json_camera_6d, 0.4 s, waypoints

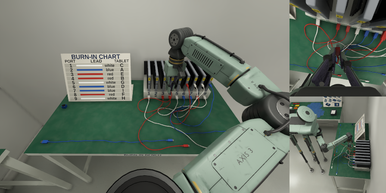R 135 -45 606, -1 73 69, 98 -13 16, 11. Base. Head 0 43. Camera 1353, 0 -73 -69
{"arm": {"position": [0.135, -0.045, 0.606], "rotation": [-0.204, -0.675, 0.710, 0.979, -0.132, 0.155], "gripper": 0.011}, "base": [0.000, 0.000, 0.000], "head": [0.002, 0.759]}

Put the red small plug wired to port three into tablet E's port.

{"arm": {"position": [0.208, -0.050, 0.637], "rotation": [-0.012, -0.688, 0.726, 1.000, -0.008, 0.009], "gripper": 0.000}, "base": [0.000, 0.000, 0.000], "head": [0.002, 0.759]}
